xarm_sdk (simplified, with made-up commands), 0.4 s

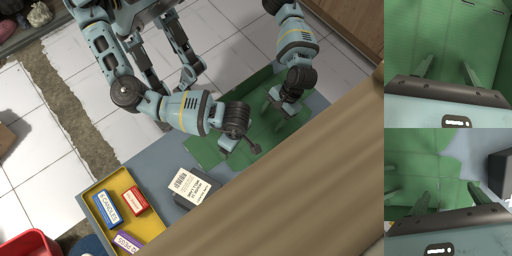R 646 -149 874, -1 3 -100, 25 -97 -3, 90. L 641 34 798, -3 -43 -90, -100 6 0, 69. Base. Camera 914 -464 1914, -35 22 -91, 63 77 -6
right.set_servo_cartesian([646.2, -149.4, 873.8, -178.1, 0.1, 14.3])
right.set_gripper_position(695)
left.set_servo_cartesian([641.2, 34.3, 797.7, 180.0, -25.2, -93.4])
left.set_gripper_position(532)
base.move(0.0, 0.0, 0.0)

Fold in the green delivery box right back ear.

right.set_servo_cartesian([663.7, -156.1, 809.3, -178.2, 0.0, 8.3])
left.set_servo_cartesian([639.2, 33.8, 787.0, 179.4, -24.9, -93.4])
left.set_gripper_position(539)
base.move(-0.1, 0.0, 0.0)
